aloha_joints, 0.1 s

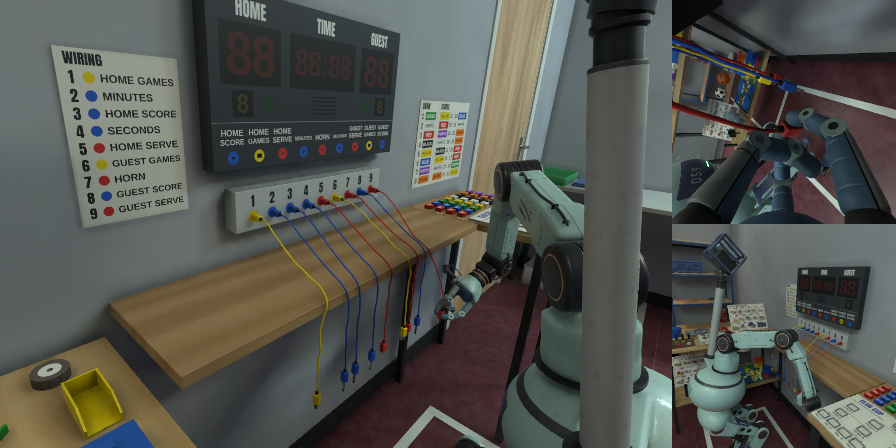R joints 56 64 85 52 80 15, 319 -264 659, 30 80 -52, -18 -49 -85, 21, tips 0 28 100, 12 4 146, -14 4 146. Torso joints 154. Base. Camera -92 719 1262, 62 -72 -32, -74 -67 5
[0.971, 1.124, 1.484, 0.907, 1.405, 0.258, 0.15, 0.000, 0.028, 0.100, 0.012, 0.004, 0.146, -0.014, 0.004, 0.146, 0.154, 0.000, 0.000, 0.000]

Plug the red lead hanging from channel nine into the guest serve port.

[1.032, 0.983, 1.642, 0.868, 1.341, 0.244, 0.05, 0.000, 0.028, 0.100, 0.001, 0.003, 0.140, -0.002, 0.003, 0.142, 0.154, 0.000, 0.000, 0.000]
